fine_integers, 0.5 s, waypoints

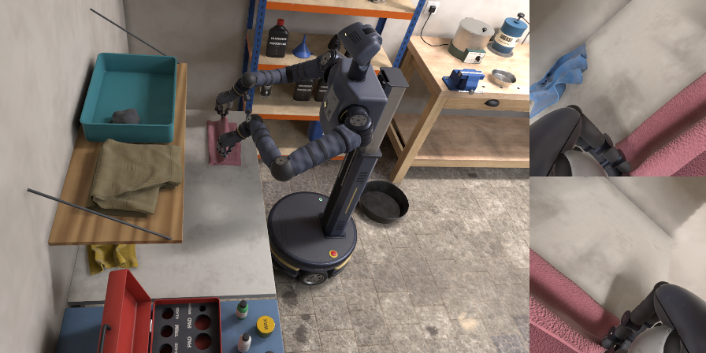R 552 -231 871, 2 0 -100, 100 7 2, 0, tips 14 38 126, 22 50 126, 4 53 126, -13 47 122, -27 49 110. L 549 29 871, 2 0 -100, -100 4 -2, 0, tips 14 -36 125, 19 -51 126, 5 -50 125, -12 -46 122, -28 -49 109. Base. Camera 680 1384 2204, -16 -66 -73, -99 10 13
55208,-23095,87128,21368,22818,281,0,1397,3763,12580,2170,5048,12567,388,5256,12619,-1252,4740,12196,-2710,4936,10955,54903,2864,87141,-21695,22502,-278,0,1400,-3639,12496,1865,-5132,12578,452,-4988,12467,-1224,-4644,12194,-2792,-4898,10937,0,0,0

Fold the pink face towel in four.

52125,-23217,85237,21812,23241,-869,0,1729,6516,11515,1951,3591,11979,496,4516,12271,-1249,4802,12190,-2713,5017,10950,51802,2815,85254,-22118,22975,827,0,1739,-6018,11583,1916,-3663,12032,476,-4532,12249,-1224,-4638,12195,-2784,-4895,10937,6,0,-2
